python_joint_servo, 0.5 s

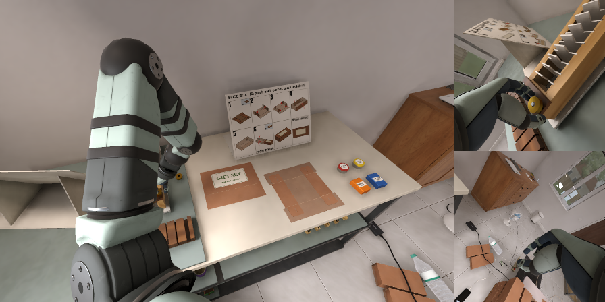R joints 123 19 0 62 15 -15 -3, 688 -418 214, 9 -5 -100, 89 -44 10, 6, tips 13 26 105, 13 52 106, 5 37 62, -8 34 55. L joints 142 33 -18 124 49 -20 100, 227 482 111, -2 -1 -100, 84 -55 -1, 40, tips 12 -13 105, 20 -65 105, 5 -66 105, -8 -34 55. Torso joints 747. Base. Head 42 45. Camera 115 55 683, 52 48 -71, 68 -74 0
right.servo_j([2.141, 0.327, -0.002, 1.076, 0.262, -0.269, -0.057])
right.gripper.move(0.006)
right.move_thumb(0.013, 0.026, 0.105)
right.move_index(0.013, 0.052, 0.106)
right.move_middle(0.005, 0.037, 0.062)
right.move_ring(-0.008, 0.034, 0.055)
left.servo_j([2.480, 0.572, -0.322, 2.158, 0.861, -0.340, 1.741])
left.gripper.move(0.040)
left.move_thumb(0.012, -0.013, 0.105)
left.move_index(0.020, -0.065, 0.105)
left.move_middle(0.005, -0.066, 0.105)
left.move_ring(-0.008, -0.034, 0.055)
torso.move(0.747)
base.move(0.000, 0.000, 0.000)
head.move(0.741, 0.783)

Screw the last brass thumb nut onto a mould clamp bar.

right.servo_j([2.136, 0.325, -0.002, 1.070, 0.262, -0.272, -0.057])
right.move_thumb(0.012, 0.025, 0.104)
right.move_index(0.013, 0.053, 0.105)
left.servo_j([2.457, 0.519, -0.318, 2.008, 0.863, -0.426, 1.602])
left.gripper.move(0.039)
left.move_thumb(0.012, -0.013, 0.104)
head.move(0.739, 0.784)
